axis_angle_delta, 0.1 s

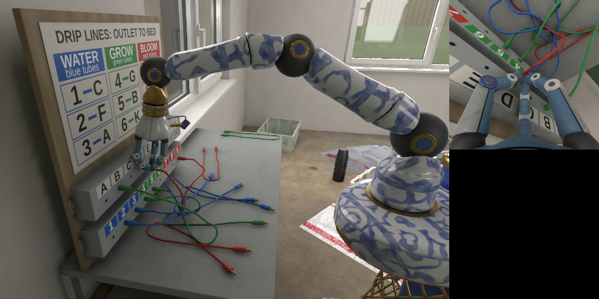R 679 -190 175, 14 -5 -99, 13 99 -3, 2, tips 0 -11 144, 3 5 145, -7 6 144. Base. Camera 608 530 529, -16 -90 -40, -98 18 0

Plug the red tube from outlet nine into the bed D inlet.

position: 0.6 -0.1 0.0; rotation: -0.39 -0.92 0.00 4.7; gripper: 0.9; thumb: 0.0 1.4 -0.7; index: -1.9 -1.5 -1.6; middle: 1.8 -1.2 -1.3
base: 0.0 0.0 0.0
